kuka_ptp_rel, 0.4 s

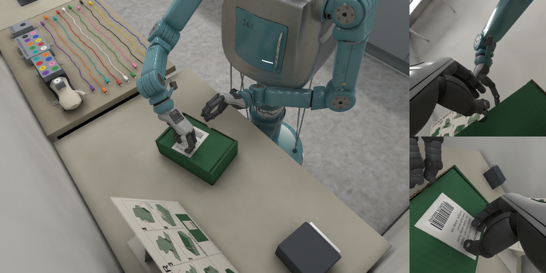R joints 57 14 -51 75 69 -69 -50, 531 0 896, 14 4 -99, 2 100 4, 29, tips 16 25 124, 21 69 126, 4 69 125. L joints 6 16 -63 100 72 54 -71, 402 -11 906, 91 -22 -35, -34 8 -94, 13, tips 15 -33 125, 21 -61 126, 4 -61 125. Torso joints 326. Base. Camera 864 461 1700, -40 -43 -81, -65 75 -8

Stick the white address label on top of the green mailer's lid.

R: PTP_REL {A1 0.68, A2 0.93, A3 0.12, A4 4.40, A5 -0.06, A6 -2.33, A7 2.97}
R: GRIP(38.4)
R: SET_thumb({thumb_x -1.1, thumb_y -0.1, thumb_z 0.0})
L: PTP_REL {A1 -0.98, A2 11.72, A3 2.59, A4 10.93, A5 4.50, A6 -6.85, A7 1.68}
